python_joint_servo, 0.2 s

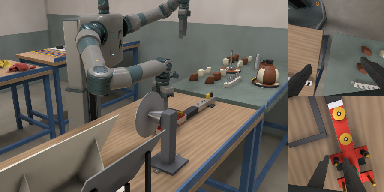R joints 60 57 -71 122 -107 93 15, 490 -302 64, 0 0 -100, 72 -69 0, 36. L joints 112 68 -83 121 -68 109 -123, 447 376 370, 0 0 -100, 0 100 0, 128. Torso joints 768. Base. Camera 830 -1605 648, -30 89 -33, 95 31 -1
right.servo_j([1.054, 1.001, -1.232, 2.133, -1.861, 1.625, 0.268])
right.gripper.move(0.036)
left.servo_j([1.958, 1.182, -1.446, 2.104, -1.183, 1.902, -2.144])
left.gripper.move(0.128)
torso.move(0.768)
base.move(0.000, 0.000, 0.000)

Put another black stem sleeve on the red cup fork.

right.servo_j([1.061, 1.002, -1.227, 2.136, -1.852, 1.632, 0.268])
